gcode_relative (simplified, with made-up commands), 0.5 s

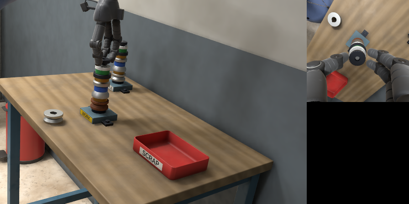R 741 165 204, 0 0 -100, 72 69 0, 43, tips 0 -33 177, 15 32 178, -15 32 178. Camera 303 -885 497, 49 80 -35, 87 -47 14

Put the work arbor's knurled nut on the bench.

G91 G1 X0.1 Y-0.6 Z0.3 A0.1 B-0.4 C-24.5 S42.8
